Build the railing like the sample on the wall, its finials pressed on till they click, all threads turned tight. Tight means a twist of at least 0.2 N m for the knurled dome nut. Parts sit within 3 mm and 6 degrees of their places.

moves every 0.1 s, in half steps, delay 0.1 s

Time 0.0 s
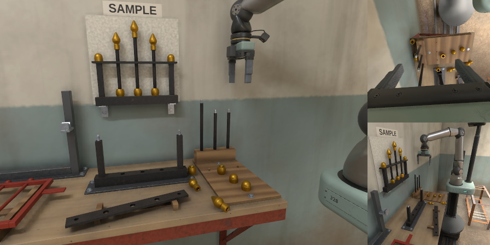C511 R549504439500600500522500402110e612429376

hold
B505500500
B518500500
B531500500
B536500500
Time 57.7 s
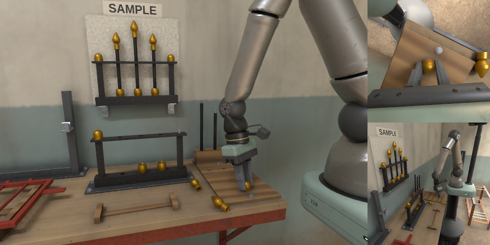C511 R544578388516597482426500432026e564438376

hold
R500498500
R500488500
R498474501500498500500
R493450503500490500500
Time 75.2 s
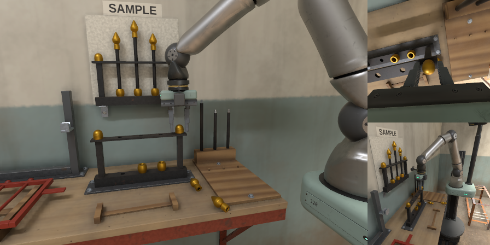C511 R496541414501600500596499528035e569438384

R500500500500402500465
R500500500500446500500
R500500500500500500500
R500500500500554500500
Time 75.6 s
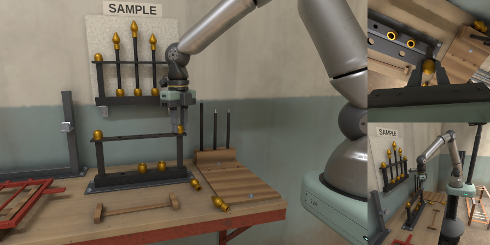C511 R496541414501600501577499564026e569438386

R500500500500592500500
R500500500500606500500
R500500500501608502500
R500500500501608502500
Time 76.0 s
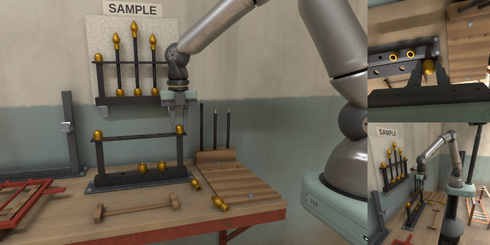C511 R496541414501600500600499493026e568438383

R500500500500608500500
R500500500500608500500
R500500500500608500500
R500500500500608500500
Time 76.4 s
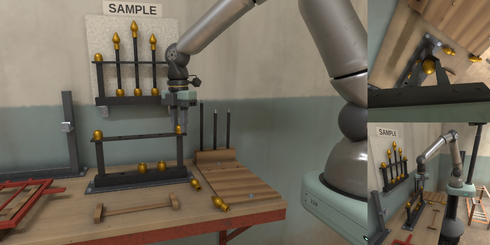C511 R496541414501600500562499422026e567438380

R500500500500608500500
R500500500500608500500
R500500500500610500500
R500500500500608500500
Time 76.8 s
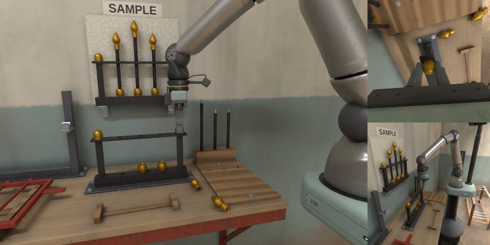C511 R496541414500600499484499401026e565438377

R500500500500608500500
R500500500500608500500
R500500500500600500500
R500500500500562500500
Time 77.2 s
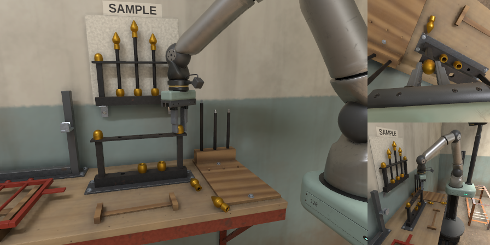C511 R496541413500600499418499443026e564439373

R500500500502522499500
hold
hold
R501500502500546500500
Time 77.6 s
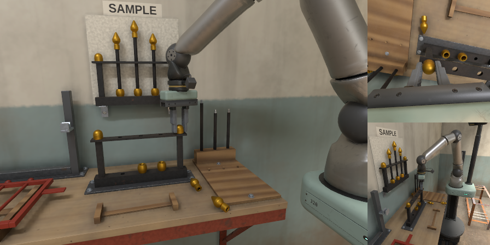C511 R496541413500600500413499451026e563439373

R501500502500592500500
R500500500500606500500
R500500500500608500500
R501500502500610500500
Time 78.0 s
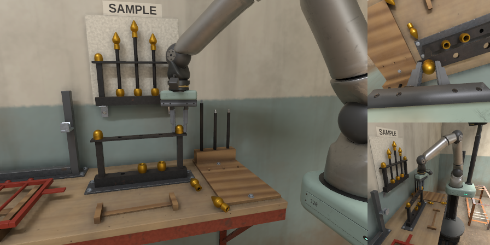C511 R496541413499600500403499525026e562439369

R501500502500608500500
R501500502500608500500
R501500502500608500500
R501500502500608500500
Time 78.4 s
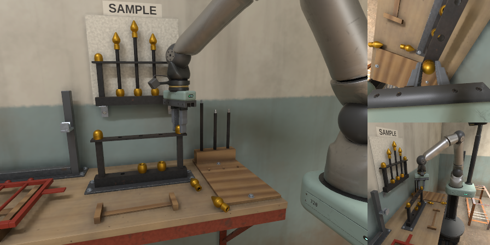C511 R496541414499600500453500588026e559441364

R501500502500608500500
R501500502500608500500
R501500502500598500510
R500500500500554500509
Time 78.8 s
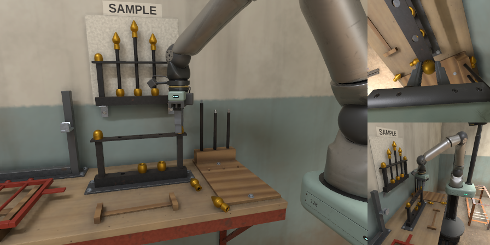C511 R496541414500600501531500595031e555443358

R500500500500500500500
R500502500499446498500
R500500500499408498500
R500500500500394500500
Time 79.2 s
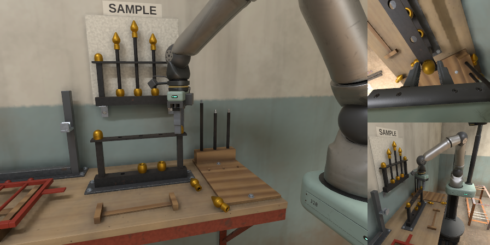C511 R496542414500600500499500600035e556442361

R502500499501392502500
R500500500500392500500
R500498500500392500500
R500500500500392500500
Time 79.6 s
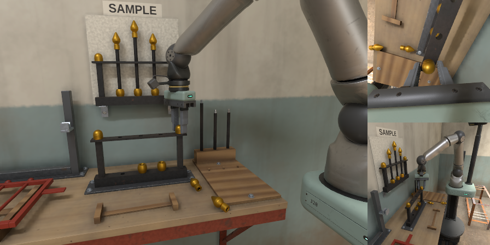C511 R496542414500600500426499567035e560440366

R500500500500392500500
R500500500499392498500
R500500500499392498500
R500500500500392500500
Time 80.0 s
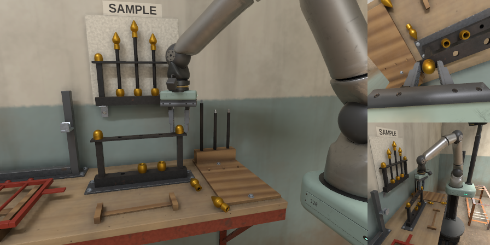C511 R496542414500600500401500490035e562439371

R500500500500392500500
R500500500500392500500
R500500500500392500500
R500500500500392500500
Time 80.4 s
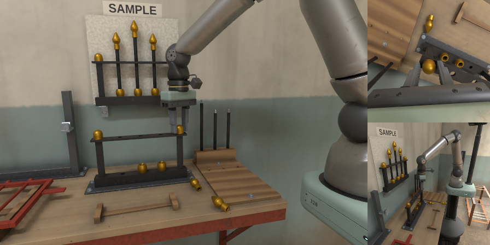C511 R496542414500600500440500420035e564438375

R500500500500392500500
R500500500500392500500
R500500500500392500500
R500500500500392500500
